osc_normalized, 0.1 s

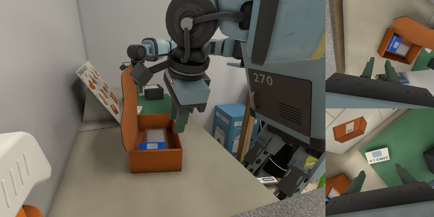R 571 -375 117, 0 1 -100, -38 -93 0, 84. L 576 169 211, -1 -33 -94, -5 -94 33, 31. Base. Camera 704 481 377, -27 -89 -38, -95 30 -1

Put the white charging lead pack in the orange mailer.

[0.044, -0.013, -0.006, 0.000, 0.000, 0.000, -0.53, 0.000, 0.000, 0.000, 0.000, 0.000, 0.000, 0.45, 0.000, 0.000, 0.000]
